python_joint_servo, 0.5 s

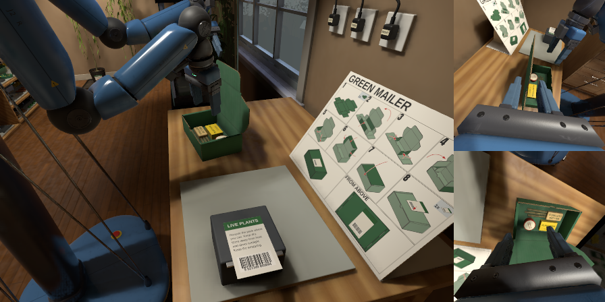R joints -5 4 116 10 -112 -5, 464 -150 941, 13 17 -98, -25 96 13, 69. L joints 2 33 74 58 -107 100, 597 50 1034, -11 -81 -57, -99 12 2, 34. Torso joints 724. Base. Camera 180 -774 1239, 40 72 -56, 86 -50 -3
right.servo_j([-0.080, 0.073, 2.031, 0.168, -1.951, -0.091])
right.gripper.move(0.069)
left.servo_j([0.029, 0.575, 1.293, 1.011, -1.872, 1.752])
left.gripper.move(0.034)
torso.move(0.724)
base.move(0.000, 0.000, 0.000)

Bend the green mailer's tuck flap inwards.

right.servo_j([0.203, 0.151, 1.943, 0.464, -1.951, -0.938])
right.gripper.move(0.039)
left.servo_j([0.029, 0.576, 1.290, 1.009, -1.871, 1.750])
